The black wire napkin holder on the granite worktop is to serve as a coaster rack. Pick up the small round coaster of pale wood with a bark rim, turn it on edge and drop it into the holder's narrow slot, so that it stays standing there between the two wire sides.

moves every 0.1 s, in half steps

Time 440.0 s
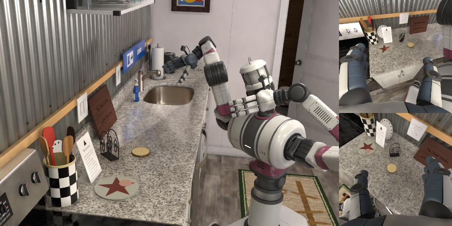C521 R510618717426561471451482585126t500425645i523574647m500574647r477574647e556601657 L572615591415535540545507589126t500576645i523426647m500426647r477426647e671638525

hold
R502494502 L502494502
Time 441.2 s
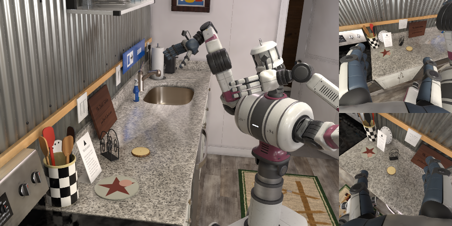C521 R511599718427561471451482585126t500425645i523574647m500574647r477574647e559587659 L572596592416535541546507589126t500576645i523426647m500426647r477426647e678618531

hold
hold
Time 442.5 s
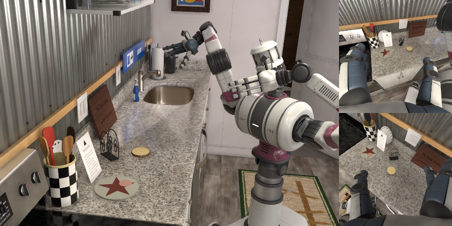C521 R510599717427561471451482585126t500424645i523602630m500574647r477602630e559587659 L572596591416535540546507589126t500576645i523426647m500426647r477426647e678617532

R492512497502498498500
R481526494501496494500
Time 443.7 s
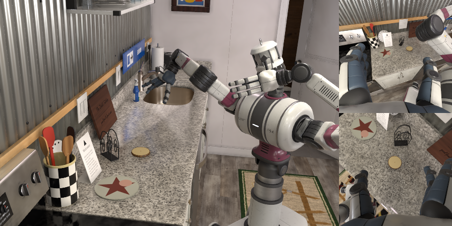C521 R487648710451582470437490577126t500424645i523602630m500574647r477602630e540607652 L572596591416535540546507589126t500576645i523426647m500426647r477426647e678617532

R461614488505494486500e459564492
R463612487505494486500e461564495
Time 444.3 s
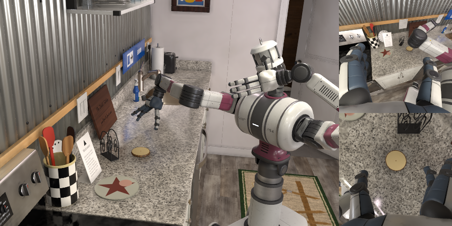C521 R476684706467590471430498572126t500424645i523602630m500574647r477602630e529627651 L571596591416535540546507589126t500576645i523426647m500426647r477426647e678617532

R484572495503498492500
R488556497503498494500
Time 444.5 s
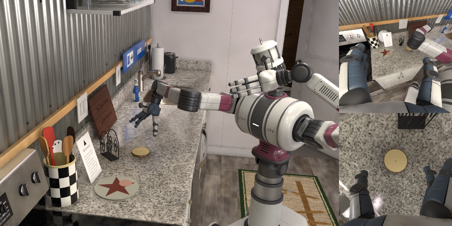C521 R474692705470591471430499571126t500424645i523602630m500574647r477602630e527631651 L572596591416535540546507589126t500576645i523426647m500426647r477426647e678617532

R492540497502498496500
R496526498
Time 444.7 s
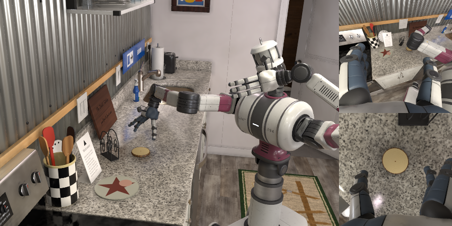C521 R473697705472592472429500570126t500424645i523602630m500574647r477602630e526634652 L571596591416535540546507589126t500576645i523426647m500426647r477426647e678617532

R498512500
hold
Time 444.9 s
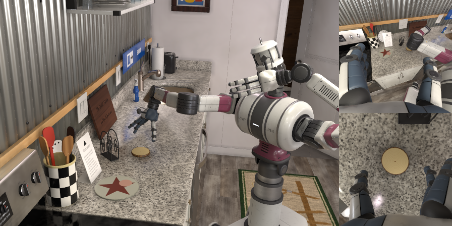C521 R473699705472592472429500570126t500424645i523602630m500574647r477602630e526635652 L572596591416535540546507589126t500576645i523426647m500426647r477426647e678617532

hold
hold
R493520493t500502501m500499501
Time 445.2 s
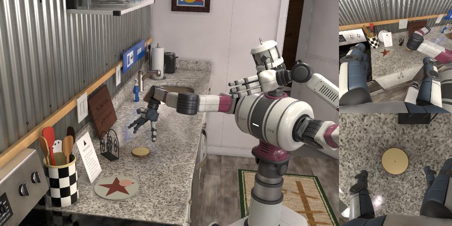C521 R473699705472592472429500570126t500424645i523602630m500574647r477602630e526635652 L572596591416535540546507589126t500576645i523426647m500426647r477426647e678617532

R487544485t500508503i500499501m500488504r500499501e497530494
R484560481t500503500i500500499m500497500r500500499e497542492
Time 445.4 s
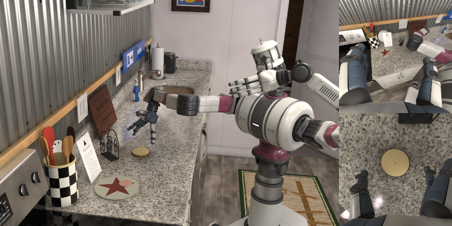C521 R472703704472592472429500570126t500426646i523602630m500572648r477602630e526638651 L572596591416535540546507589126t500576645i523426647m500426647r477426647e678617532

R484562483t500506502i500499500m500490503r500499500
R489550489t500515504i500498502m500477504r500498502
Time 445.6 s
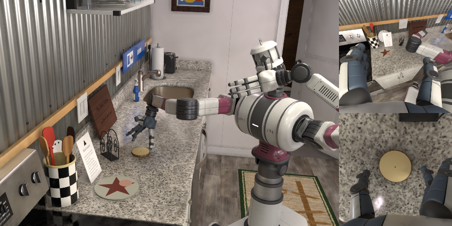C521 R470710702472592472429500570120t500429646i523600632m500567649r477600632e525642651 L571596591416535540546507589126t500576645i523426647m500426647r477426647e678617531

R495536494t500500499i500503498m500500499r500503498
R500520498t500509502i500502498m500487502r500502498
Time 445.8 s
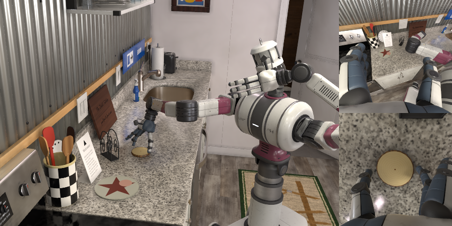C521 R469714701472592472429500570101t500436649i523599633m500555652r477599633e525644651 L572596592416535540546507589126t500576645i523426647m500426647r477426647e678617532

Rt500493496i500504496m500515495r500504496
Rt500502500i500502498m500498500r500502498
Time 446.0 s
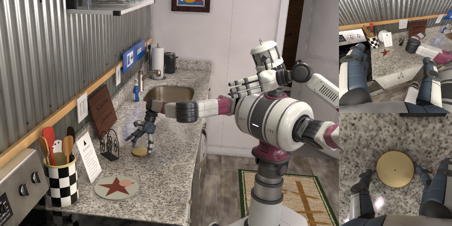C521 R469715701472592472429500570104t500436648i523599633m500557651r477599633e525644651 L571596591416535540546507589126t500576645i523426647m500426647r477426647e678617532

R500498500t500493497i500504496m500513496r500504496
hold
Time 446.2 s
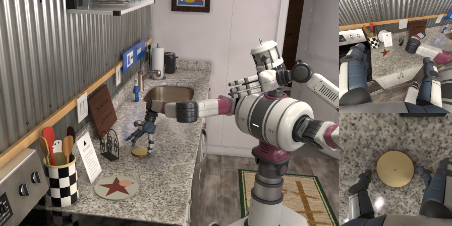C521 R469715701472592472429500570110t500434647i523598633m500561649r477598633e525644651 L572596591416535540546507589126t500576645i523426647m500426647r477426647e678617532

Rm500508497
R500506500
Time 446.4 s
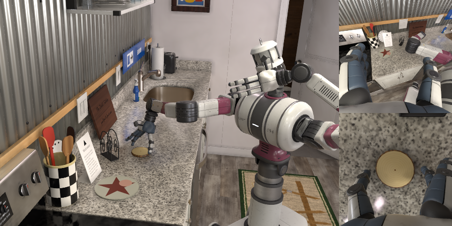C521 R469715701472592472429500570120t500430646i523598633m500568647r477598633e525644651 L572596591416535540546507589126t500576645i523426647m500426647r477426647e678617532

R500516500
R500520500i500504496r500504496
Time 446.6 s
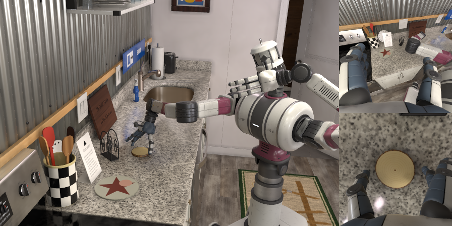C521 R469716701472592472429500570122t500429645i523598633m500569647r477598633e525645651 L572596591416535540546507589126t500576645i523426647m500426647r477426647e678617532

R500516500
R500510500
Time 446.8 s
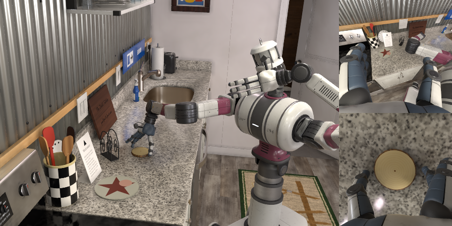C521 R469718701472592472429500570123t500429645i523598633m500569647r477598633e525646651 L571596591416535540546507589126t500576645i523426647m500426647r477426647e678617532

hold
R500502500i500504496r500504496
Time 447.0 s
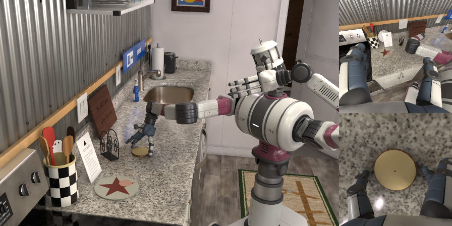C521 R469718701472592472429500570123t500429645i523598633m500569647r477598633e525646651 L572596591416535540546507589126t500576645i523426647m500426647r477426647e678617532

Rt500505500i500505496m500496500r500505496
Rt500513500m500488500
Rm500488500
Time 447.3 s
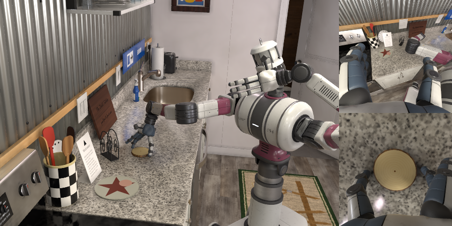C521 R469719701472592472429500570114t500433645i523600632m500565647r477600632e525646651 L572596591416535540546507589126t500576645i523426647m500426647r477426647e678617532

Rt500509500m500490500
Rt500506500
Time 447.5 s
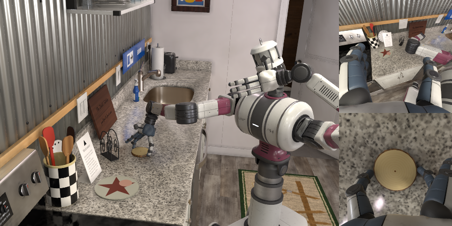C521 R469719701472592472429500570101t500440645i523602630m500558646r477601630e525646651 L572596591416535540546507589126t500576645i523426647m500426647r477426647e678617532

Rt500496501i500501499r500501499
Rt500499501i500499501m500491501r500499501
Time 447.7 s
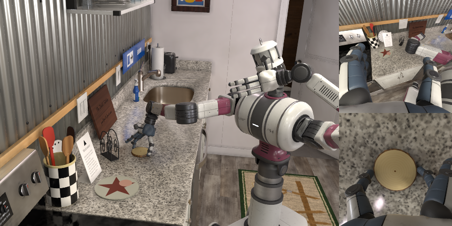C521 R469718701472592472429500570102t500438645i523601630m500557646r477601630e525646651 L572596591416535540546507589126t500576645i523426647m500426647r477426647e678617532

Rt500503502i500495504m500486502r500495504
Rt500507501i500492506m500488501r500492506
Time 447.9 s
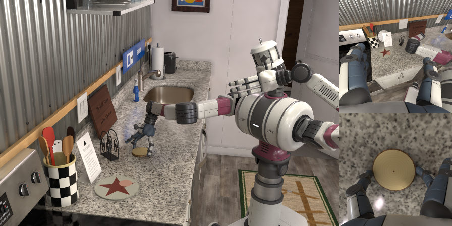C521 R469718701472592472429500570099t500437646i523599633m500554647r477599633e525646651 L572596591416535540546507589126t500576645i523426647m500426647r477426647e678617532

Rt500512501i500493506m500487500r500493506e497466508
Ri500494505r500494505e492422525
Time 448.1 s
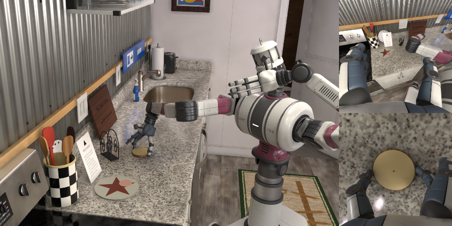C521 R469718701472592472429500570098t500438646i523594636m500554647r477594636e524644651 L572596591416535540546507589126t500576645i523426647m500426647r477426647e678617532

Ri500493504m500487500r500493504e491404537
Re494404545
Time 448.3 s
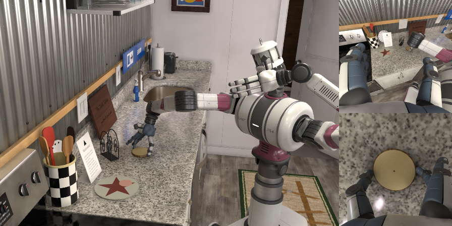C521 R469719701472592472429500570098t500439646i523590639m500554647r477590639e523633655 L572596591416535540546507589126t500576645i523426647m500426647r477426647e678617531

Ri500497502m500486500r500497502e495408553
Re497412560
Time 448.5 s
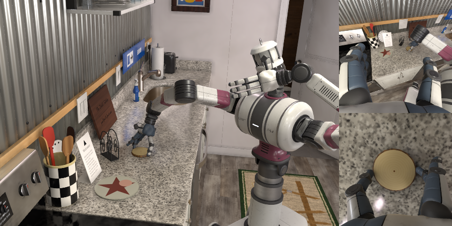C521 R469719701472592472429500570098t500439646i523585642m500555647r477587641e523624661 L572596591416535540546507589126t500576645i523426647m500426647r477426647e678617531

Re498420568
Re499424578
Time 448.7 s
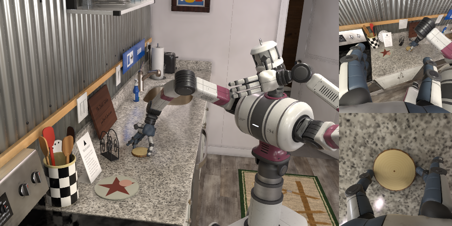C521 R469719701472592472429500570098t500439646i523586642m500555646r477588641e523615668 L572596591416535540546507589126t500576645i523426647m500426647r477426647e678617531

Re500430588
R500500498500498500500e504440584
